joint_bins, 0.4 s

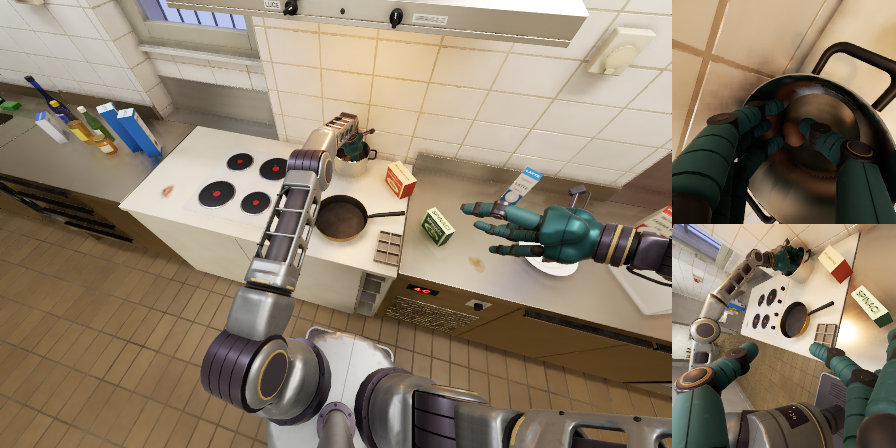R joints 83 -2 47 124 50 66 21, 527 -259 1328, 42 76 -49, 24 -62 -75, 89, tips 0 -60 232, 37 164 207, 0 57 234, -37 164 206. L joints -1 76 -12 36 -13 36 36, 1122 223 983, 54 2 -84, -71 -52 -47, 47, tips 0 42 234, 37 -13 235, 0 -34 236, -37 -13 235. Torso joints 189. Camera 46 17 1880, 54 15 -83, 27 -96 0

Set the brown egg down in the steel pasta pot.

128 128 128 128 128 128 128 113 128 128 128 128 128 128 128 128 128 128 128 128 124 116 127 136 128 133 128 61 128 128 128 128 128 128 128 127 128 128 128 128 128
